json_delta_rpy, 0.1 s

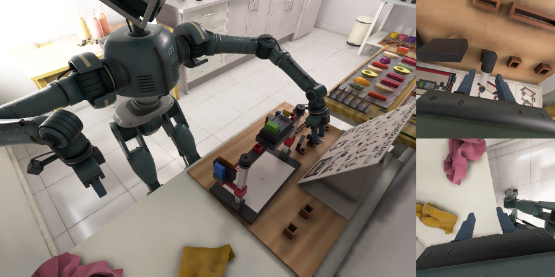R 350 -370 1017, 0 0 -100, -100 0 0, 48. L 606 458 829, 38 2 -92, -2 100 1, 45. Base. Camera 803 -380 1544, -52 47 -71, 67 74 0

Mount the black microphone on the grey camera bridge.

{"left": {"position": {"x": 2.3, "y": 0.5, "z": -4.5}, "rotation": {"roll": 0.4, "pitch": -0.2, "yaw": 0.0}}}
